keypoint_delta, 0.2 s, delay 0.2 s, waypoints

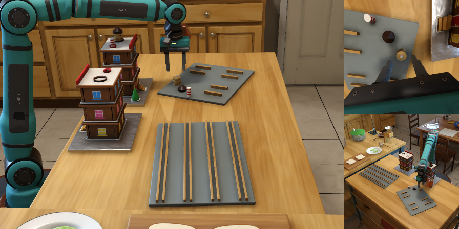R -16 655 1705, 0 100 0, -100 0 8, 51. Base. Camera 1597, -2 45 89, 100 5 0

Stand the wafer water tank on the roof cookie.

R500508501500500500500500500 B501499500
